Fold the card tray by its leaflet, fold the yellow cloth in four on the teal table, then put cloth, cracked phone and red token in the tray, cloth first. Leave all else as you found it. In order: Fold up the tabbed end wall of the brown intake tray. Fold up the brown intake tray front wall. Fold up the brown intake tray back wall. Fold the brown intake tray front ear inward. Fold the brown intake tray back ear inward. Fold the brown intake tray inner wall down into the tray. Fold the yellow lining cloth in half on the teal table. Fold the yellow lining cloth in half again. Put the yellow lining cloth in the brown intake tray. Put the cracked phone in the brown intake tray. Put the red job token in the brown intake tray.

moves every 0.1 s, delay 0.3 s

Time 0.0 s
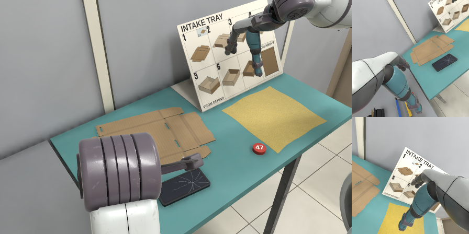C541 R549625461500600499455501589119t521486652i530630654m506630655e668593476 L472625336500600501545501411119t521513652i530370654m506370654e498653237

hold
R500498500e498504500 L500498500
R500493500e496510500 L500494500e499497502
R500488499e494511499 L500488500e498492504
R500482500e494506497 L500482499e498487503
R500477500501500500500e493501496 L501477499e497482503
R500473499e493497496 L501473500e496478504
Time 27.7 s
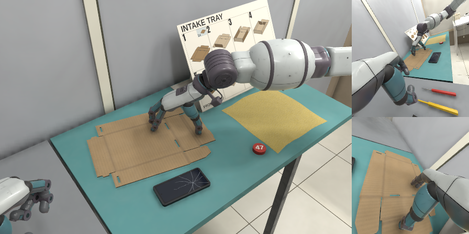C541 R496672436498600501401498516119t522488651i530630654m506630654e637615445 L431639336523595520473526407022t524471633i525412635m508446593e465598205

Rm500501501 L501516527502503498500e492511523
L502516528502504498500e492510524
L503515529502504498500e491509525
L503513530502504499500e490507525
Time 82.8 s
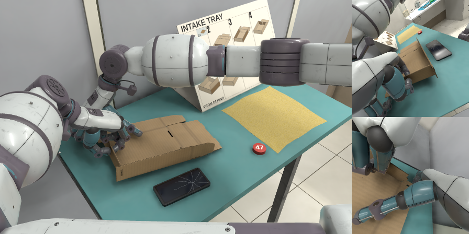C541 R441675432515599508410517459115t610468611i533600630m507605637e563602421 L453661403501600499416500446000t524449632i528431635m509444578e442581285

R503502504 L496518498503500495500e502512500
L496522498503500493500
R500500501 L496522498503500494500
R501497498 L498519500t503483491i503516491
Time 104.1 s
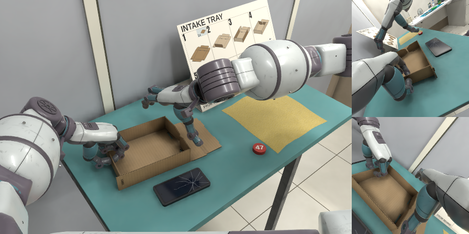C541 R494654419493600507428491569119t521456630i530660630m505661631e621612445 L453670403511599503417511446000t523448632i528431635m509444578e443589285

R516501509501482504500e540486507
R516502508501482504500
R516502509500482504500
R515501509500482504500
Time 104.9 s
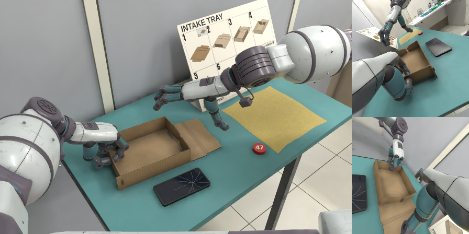C541 R507654425480598506405479522119t521456630i530660630m505661631e652601450 L453670403511599503417511446000t523448632i528431635m509444578e443589285

R515501510499482504500
R514501511498483504500
R513501511498485503500
R511501511498486502500e508489501
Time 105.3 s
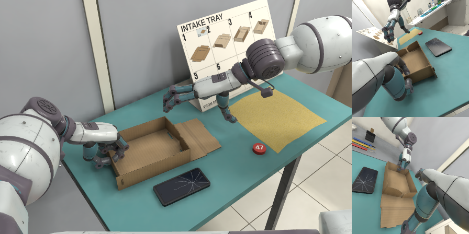C541 R514654428474596500404474495119t521456630i530660630m505661631e664592451 L453670403511599503417511446000t523448632i528431635m509444578e443589285

R511505509499486502500e508506497
R511513508499486502500e507518494
R509516507498489502500e505520494
R504511504498494501500
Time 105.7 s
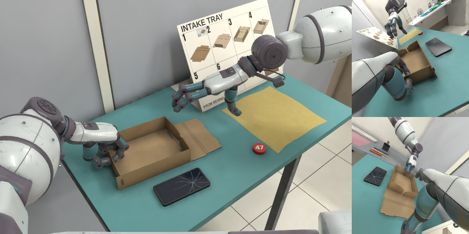C541 R520654431470595492408469474119t521456630i530660630m505661631e669582452 L453670403511599503417511446000t523448632i528431635m509444578e443589285

hold
hold
R499500501500500500500
R499501501
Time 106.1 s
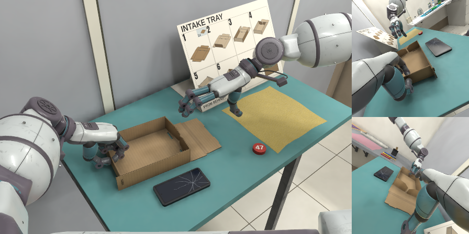C541 R523658433468594486414466463119t521456630i530660630m505661631e671589450 L453670403511599503417511446000t523448632i528431635m509444578e443589285

hold
R499501500i500499501m500499501
Rt501504505i498494507m500483507
Rt502513513i495486514m500440507
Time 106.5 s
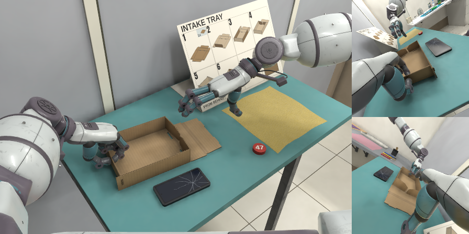C541 R523658433468594486414466463119t521456630i530660630m505661631e671589450 L453670403511599503417511446000t523448632i528431635m509444578e443589285

Rt501522518i493479517m502408481
Rt500524516i494478514m503418459
Rt502518509i496482509m505456460
Rt499510504m503487479
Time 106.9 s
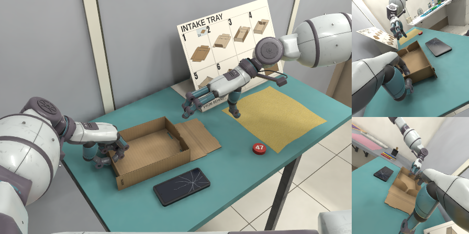C541 R523658433468594486414466463119t522464639i526652640m505619640e671589450 L453670403511599503417511446000t523448632i528431635m509444578e443589285

Ri500495502m500497492
Rm500498495
hold
hold
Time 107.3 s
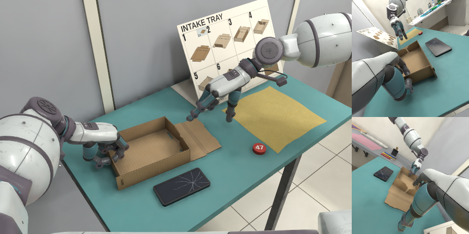C541 R523658433468594486414466463087t522485652i521631652m509556597e671589450 L453670403511599503417511446000t523448632i528431635m509444578e443589285

hold
hold
hold
hold
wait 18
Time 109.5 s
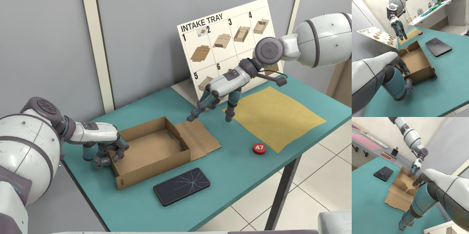C541 R523658433468594486414466463085t521486652i522630653m508554593e671589450 L453670403511599503417511446000t523448632i528431635m509444578e443589285

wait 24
Rt500502501i500491502 L499507498501500498500
Rt500505501i500488502 L498506498502500495500
Rt500508501i500486501 L497505498502500494500
R498501501t500510501i500489500 L498504498502500494500
R494502503500498500500t500511500i500490500 L498504498503500494500
R490506505500496500500t500511500i500490499 L498503498503500494500e502505500
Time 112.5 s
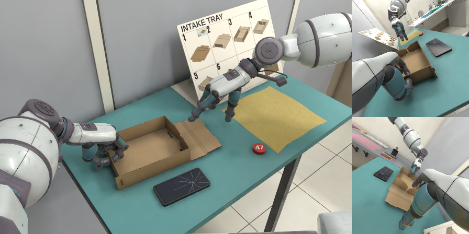C541 R523658433468594486414466463079t522489652i522622654m508554593e671589450 L452670403515599505417515446000t523448632i528431635m509443578e444590285

R492521504t500511500i500489493 L498502499503500495500
R498536502t500510500i501489488 L498502499502500495500t504485491i503517489
R501538500t500509496i502490484e494518496 L499502499501500496500
R500528501501500500500t501510489i502491488
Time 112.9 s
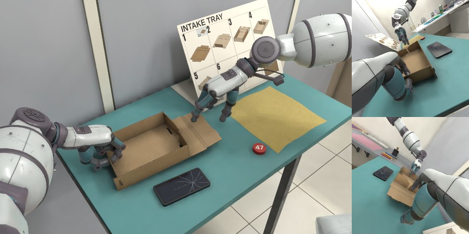C541 R521659434469594485415465460058t522502653i522607654m508554593e668591450 L452670403523597509419525447000t523448633i528431636m509444578e444593284

R499502499500500501500t501505495i499503507 L500500500500500501500
Rt499498502i498507514
Rt499496506
Ri499505505
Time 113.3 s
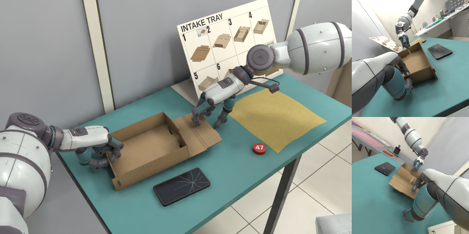C541 R520667435469594485415466460040t522513651i524593639m508554593e666596449 L452670403528595511420530448000t523449633i527431636m509444578e445595284

hold
R500501500t500503496i500499495
Rt502508487i502494488
Rt502511482i503492483
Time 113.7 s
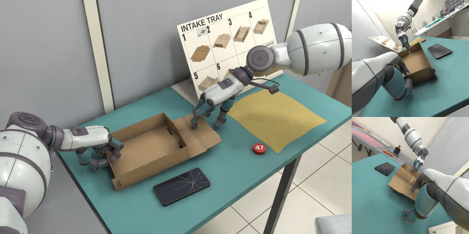C541 R520667435469594485415465460044t522513651i522600652m508554593e666596449 L452670403527596511420528447000t523449633i527431636m509444578e445594284

Rt502511486i503492488
Rt500502498i500499499
Rt500504499i500494499m500500498
Rt500498499i500497499m500501500
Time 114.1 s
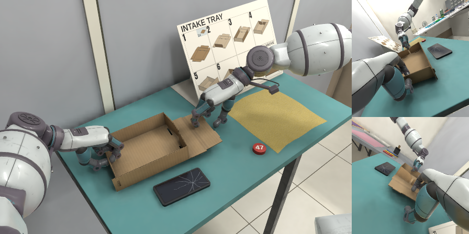C541 R520667435468594485415465460035t523520644i523596644m508554593e666596449 L452670403527596511420528447000t523449633i527431636m509444578e445594284

Rt501500497i501498497m500500501
Rt500500498i500499499
Rt500502499i500498499
Rt500508498i501492498m500500497
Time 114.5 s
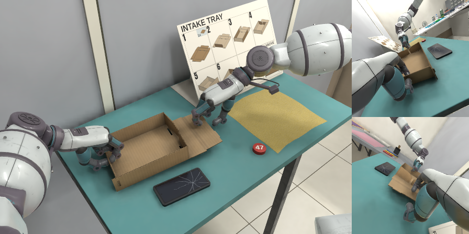C541 R520667435468594485415465460024t524527635i525588636m508554592e666596449 L452670403527596511420528447000t523449633i527431636m509444578e445594284

Rt500502500i500499500m500500499
Ri500502501
Rm500500502
hold
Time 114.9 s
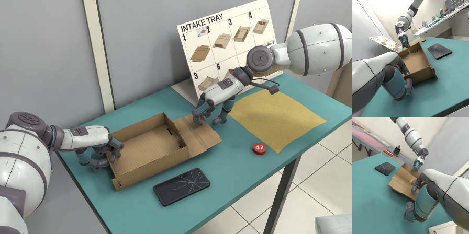C541 R520667435468594485415465460018t524531632i526584634m508554592e666596449 L452670403527596511420528447000t523449633i527431636m509444578e445594284

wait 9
R501499499
hold
hold
hold
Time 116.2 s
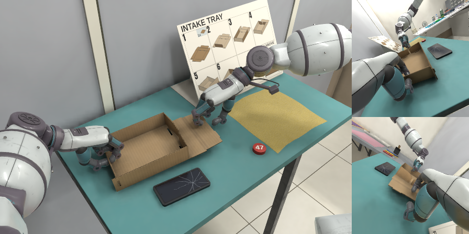C541 R520667435469594485415465460021t524529633i525587635m508554593e666596449 L452670403527596511420528447000t523449633i527431636m509444578e445594284

R501506499499501501500
R503511497499501502500
R504514496499501503500
R502512496499501503500
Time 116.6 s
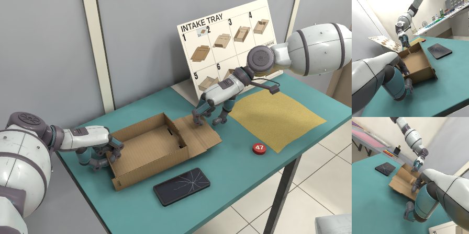C541 R520667434468594485415465460021t524529633i525587635m508554593e667596449 L452670403527596511420528447000t523449633i527431636m509444578e445594284

R496508495
R490503494
R486500493 L499500500500500499500
R486501493
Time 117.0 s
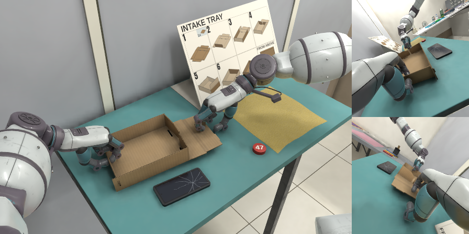C541 R521672433465592484416461462021t524529633i525587635m508554593e669600447 L452670403527596511420528447000t523449633i527431636m509443578e445594284

R486501493e487500503
R488501495e488499503
R492501496e493500501
Re498501500
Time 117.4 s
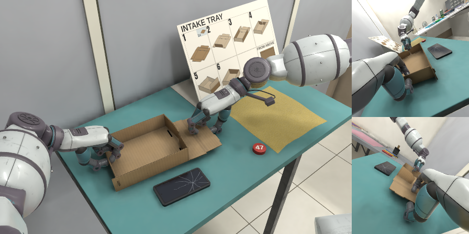C541 R515673430465592484416461462021t524529633i525587635m508554593e664602448 L452670403527596510420529447000t523449633i527431636m509444578e445594284

Ri499500500
hold
Rt500500501 Lt503488494i503513492
Lt501496498i501505498
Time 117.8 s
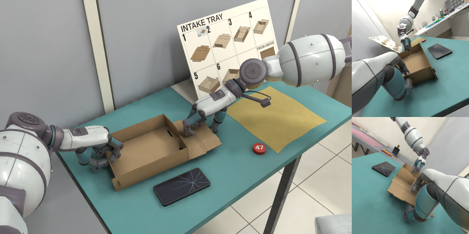C541 R513673429465592484416462462021t524529633i525587635m508554593e661601449 L452670403527596511420529447000t523449633i527431636m509444578e445594284

Lt500501500i499500500
Rt501500500 Li498499500
L500501500t499501500i499499500
Lt500501500i500499500
Rt501499500 Lt500503500i500497500
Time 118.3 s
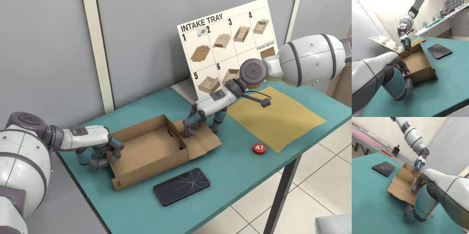C541 R513673429465592484416462462021t524529634i525587635m508554593e661601449 L452670403527596511420529447000t523449633i528431636m509444578e445594284

Lt500509501i499493499m500502504
Lt501512500i499490499m500500507
Lt501513501i499490499m500501509
Lt501512502i499490500m500503511
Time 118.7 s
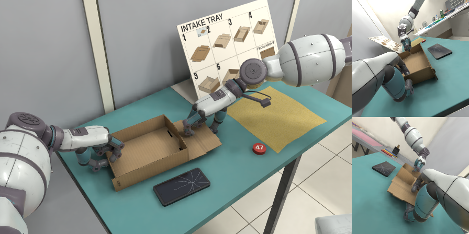C541 R513673429465592484416462462021t524529634i525587635m508554593e661601449 L452670403528596511420529447000t523452633i527428636m509444578e445594284

Rt500499499 Lt501511501i499490500m500502512
Lt500510500i498490502m500500512
Lt498511505i498490508m500497510
Lt496511511i497490512m499496508
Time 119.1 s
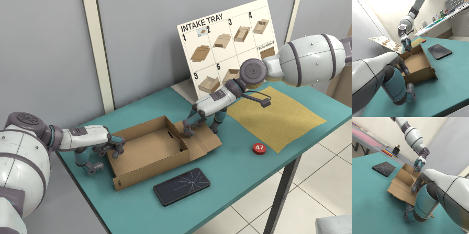C541 R513673428465592484416462462021t524529634i525587635m508554593e661601449 L451669402528595511420529447016t524468635i526415635m509448587e445594284

Lt498511515i498493514m499497507
Rt501500501 Lt500506511
Li500498505m500498504
Lt500502502
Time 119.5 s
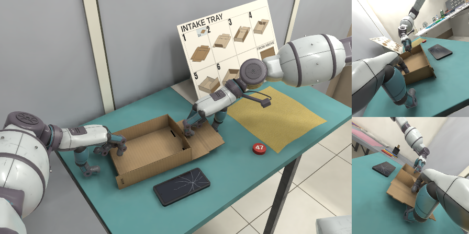C541 R513673428465592484416462462022t524529632i525587635m508554593e661601449 L451669403528595512420530447038t521481643i522401646m508445597e445594284

Lt500504501m500499502
Lt500503500m500499501
Lm500499500
Lt499504500m500500499
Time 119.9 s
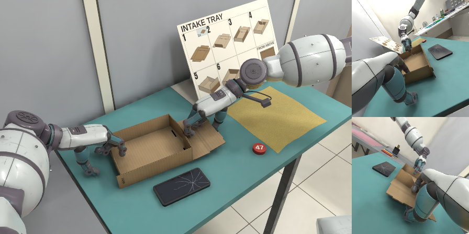C541 R513673428465592484416462462021t524529633i525587635m508554593e661601449 L451668403527596511420529447043t521484651i522398653m508444600e445594284

L502506501499502502500t499503500m500500498
L502506501498503505500m500500497
L502506500497503506500t499502499m500500497
L502505500497504506500t499501499m500501497
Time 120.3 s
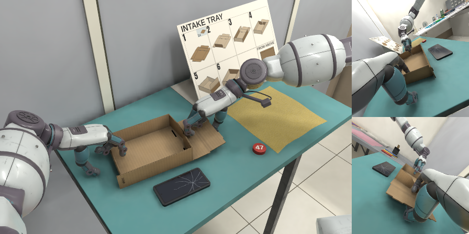C541 R513673428465592484416462462021t524529633i525587635m508554593e661601449 L451668403527596511420528447044t522485651i522398653m508444599e445594284

L502505500497504506500t500500501m500501497
Rt499500500 L502505500497504506500t501499501m500502498
L502504499497504507500t501499501
L502504499497504507500t499500501
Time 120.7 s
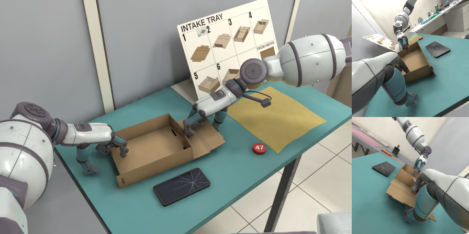C541 R513673429465592484416462462021t525529633i525587635m508554593e661601449 L452669403519598508415520451046t521487650i522398653m508444593e444591285

L502504499497503507500
L503505499497503506500t500501500m500501502
L503505499497504506500m500500503e499491507
L502505500497504506500
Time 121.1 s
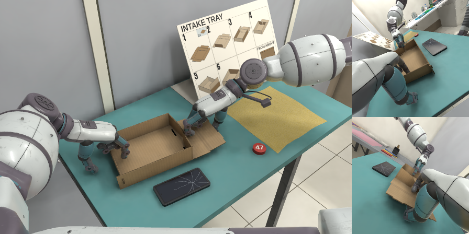C541 R513673428465592484416462462021t524529633i525587635m508554593e661601449 L452669403511599505412511454044t521486651i522398653m509446590e444589287

L505505501497503504500m500500504
L507505501498501502500
L508505502m500499505
Rt500501500 L507504502
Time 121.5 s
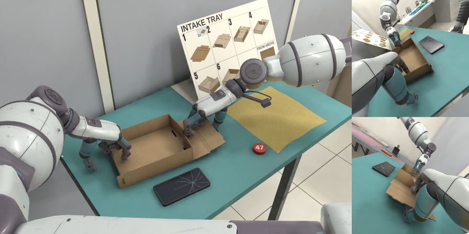C541 R513673428465592484416461462022t524529633i525587635m508554593e661601449 L452669403501600501409502458045t521487651i522398653m509447590e443585289

L508504503
L508504503m499498505
L508503502m499498505
L507501502m500499501
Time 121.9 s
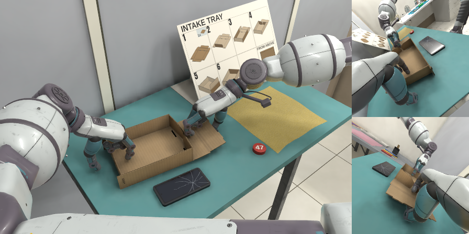C541 R513673428465592484416462462022t524529633i525587635m508554593e661601449 L454669404500600501409500458045t521487651i522398653m509447591e443585289

L506499502m500500498
L506500502
L505503502
L503507502
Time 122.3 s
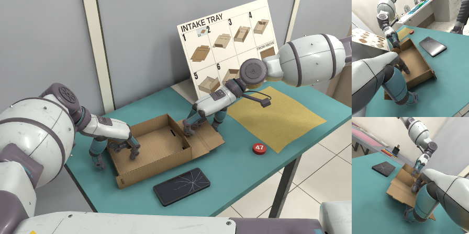C541 R513673429465592484416462462021t524529633i525587635m508554593e661601449 L458669405500600500409500459046t521487651i522398653m508445595e443585290

L502510501i499499499
Rt500500499 L501511500
L501509500
hold
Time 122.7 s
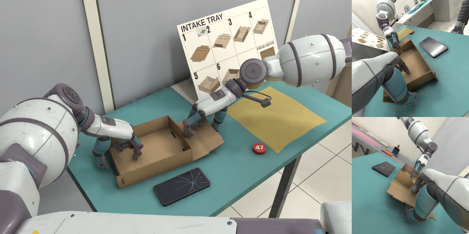C541 R513673429465592484416462462021t524529633i525587635m508554593e661601448 L459670405500600500409500459045t521487651i522398653m508446593e444586291

Li499496501
Rt501500500
R499499501 Lt499500500
R498490500502500494500e493484507 Li499494501
R497479499505500488500t501500500e485470513
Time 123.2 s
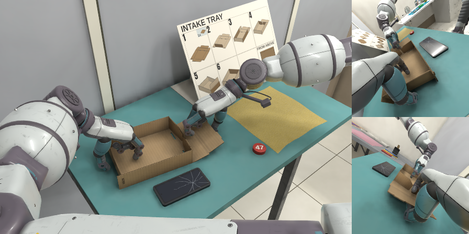C541 R513673428465592484416461462021t523529633i525587635m508554593e661601448 L460671405502600501409502459044t521487651i521400652m508446593e444587291

R491472497506500487500 Li500493501
R486474494506500488500
R481476492505500490500 Li500493501
R479478492504500492500
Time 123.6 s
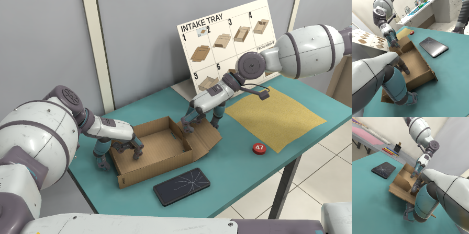C541 R513667428475596488413472460022t524529633i525587635m508554593e658596451 L460671405502600501409502459045t520487651i521399652m508446593e444587291

R478482491502500495500t500501499
R476485490501500497500e472488503 Lt501500500
R475490489 Li499493500
R474494489 Lt501500500
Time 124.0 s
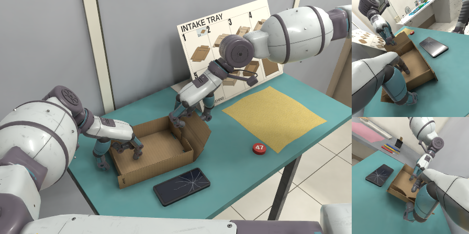C541 R507659425487599494410486459022t525529633i525587635m508554593e646585455 L460671405502600501409502458045t520487651i521398653m508446593e444587291

R474497489
R478496491 Li500492500
R497489499499500503500t499501500
R519482509498500505500e531495503
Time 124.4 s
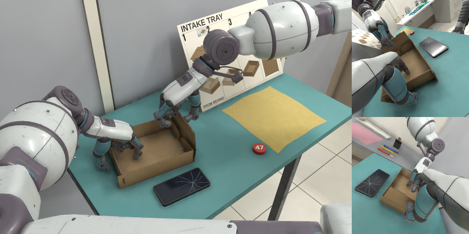C541 R495654420490599495410489459021t525529633i525587635m508554593e635583456 L460671405502600501409502459045t521487651i521398653m508446593e444587291

R534487517497500507500e547498502
R538496519496500507500e551504499
R539505520496500506500e551509496
R538508520497500506500e549510493 Le500496502
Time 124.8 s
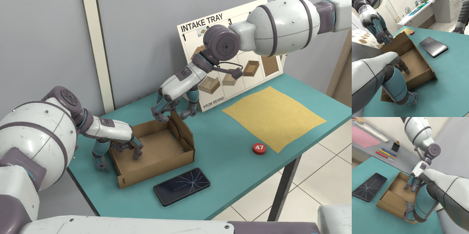C541 R497648421485599494410484459021t524529633i525587635m508554593e635582456 L459671405502600501409502459046t521487651i522396652m508446593e444587291

R538509519497500506500t500499500e548511491 Li499498501
R539510519497500505500e546511489 Li499500501
R539514519497500505500e544512487
R538518520497500506500e542513485 Li500502500
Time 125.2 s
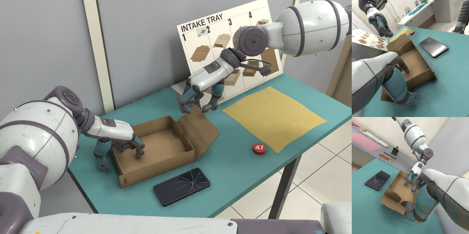C541 R513649429475596490412473460021t524530633i525587635m508554593e657584454 L460671405502600501409502459048t521487651i521392652m508446593e444587291

R538526519496500506500e538516484 Li500503500
R535529518497500505500
R522520512498500503500 Li500504500
Li501504500
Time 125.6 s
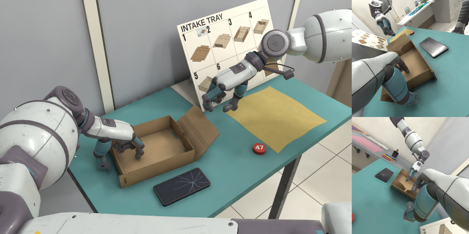C541 R529655436466593486415464462021t524529633i525587635m508554593e676589449 L460671405502600501409502459048t521487651i521393653m508446593e444586291

Li501504500
Li501505500
hold
Li501507501
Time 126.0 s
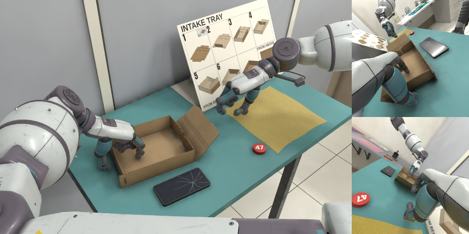C541 R537661439462591483417459463022t524529633i525587635m508554593e685594444 L460671406502600501409502459047t521487651i521394652m508446593e444587291

R499502501
Li501507501
Li501507500
Li501508500
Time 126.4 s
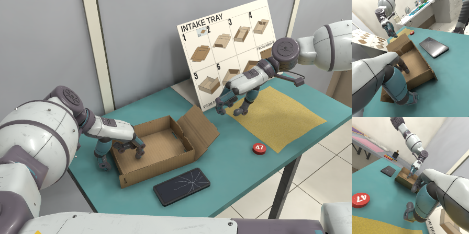C541 R537661439463591483417459463022t524529633i525587635m508554593e685594444 L460671406502600501409502459047t521487651i521394652m508446593e444587291

hold
Li501509500
Rt500500502i500501503
Rt501493510i499510512m499501513
Rt501480519i501526519m498515539 Li501509500
Rt501466517i503534515m498551556 Li501510500
Rt498467509i505527506m498566546
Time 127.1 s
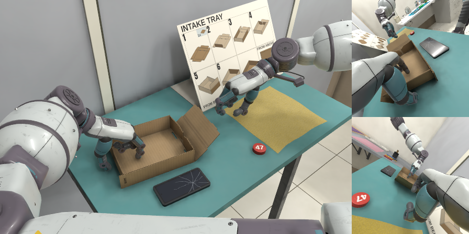C541 R537661440463591483417459463022t524529633i525588636m508554593e684594444 L461671406502600501409502459047t521487651i521395652m508446593e444587291

Rt497478500i505512500m499553520
Ri503506498m500527502
Rt498497499m500514499 Li501506501
Ri500503499 Li501505501
